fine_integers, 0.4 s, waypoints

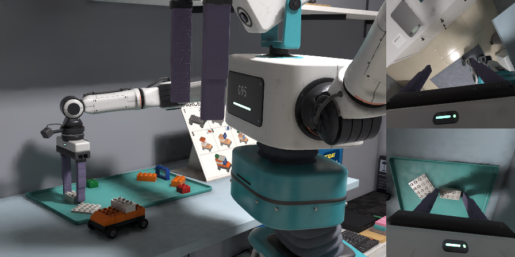R 476 -502 28, 0 0 -100, 39 -92 0, 78. L 372 427 428, 0 0 -100, 0 -100 0, 128. Base. Camera 537 1010 507, -26 -95 -18, -96 27 2
47560,-50206,2763,-30758,-6311,67,7842,37227,42684,42813,31409,26,17,12800,0,0,0

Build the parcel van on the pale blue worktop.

47550,-50193,2807,-30782,-6253,36,3842,37139,42778,42847,31410,27,20,12800,7,24,-9
